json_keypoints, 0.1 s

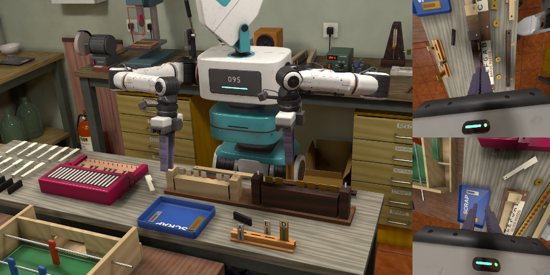R 524 -93 152, 23 0 -97, -97 0 -23, 24. L 421 284 181, 0 0 -100, -100 -2 0, 3. Base. Camera 1779 690 906, -81 -41 -41, -42 91 -8
{"right": {"points": [496.0, -93.7, 268.2, 545.6, -93.2, 156.7, 502.7, -93.3, 146.4]}, "left": {"points": [420.8, 284.0, 301.0, 409.9, 283.7, 181.0, 432.4, 284.2, 181.0]}, "base": [0.0, 0.0, 0.000]}

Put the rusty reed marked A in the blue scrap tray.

{"right": {"points": [456.5, -81.6, 269.4, 496.2, -81.9, 154.0, 452.5, -82.0, 147.5]}, "left": {"points": [421.0, 284.0, 291.0, 411.2, 283.9, 171.0, 431.2, 284.0, 171.0]}, "base": [-0.2, 0.0, 0.000]}
